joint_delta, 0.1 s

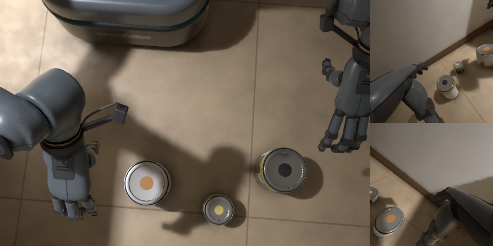R joints 72 40 -63 91 -132 78 -114, 594 11 320, 0 0 -100, 100 0 0, 96, tips 17 -13 122, 29 106 124, 6 107 125, -18 107 121. L joints -27 45 27 130 56 -69 11, 418 449 288, 4 -11 -99, -100 -5 -3, 96, tips 17 37 106, 32 -130 107, 6 -131 107, -21 -131 104. Torso joints 15. Camera 582 182 1023, -15 -1 -99, -8 100 0

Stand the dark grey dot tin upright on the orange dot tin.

L509456509451550542478500t500500500i500500500m500500500r500500500
